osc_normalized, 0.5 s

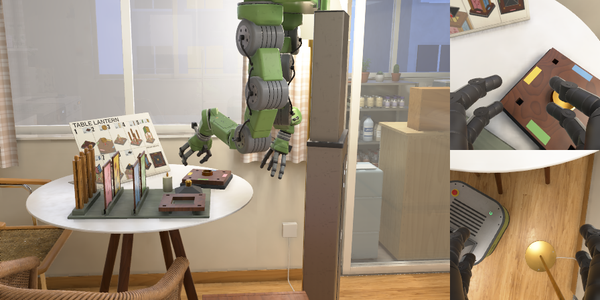R 158 -363 767, 30 18 -94, 52 -86 0, 126, tips 18 -74 147, 18 74 147, -18 74 147, -18 -74 147. L 446 -158 848, 49 -45 -75, -68 -73 0, 55, tips 18 36 146, 18 -35 146, -18 -36 147, -18 36 146. Base. Camera -265 1619 1295, 30 -93 -21, -95 -30 0

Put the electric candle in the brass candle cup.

[0.000, 0.000, 0.000, 0.000, 0.000, 0.000, -1.00, 0.000, 0.000, 0.000, 0.000, 0.000, 0.000, 0.000, 0.000, 0.000, 0.000, 0.000, 0.000, 0.274, 0.584, 0.091, -0.074, -0.074, 0.030, 0.12, 0.000, 0.000, 0.000, 0.000, 0.000, 0.000, 0.000, 0.000, 0.000, 0.000, 0.000, 0.000, 0.000, 0.000, 0.000]
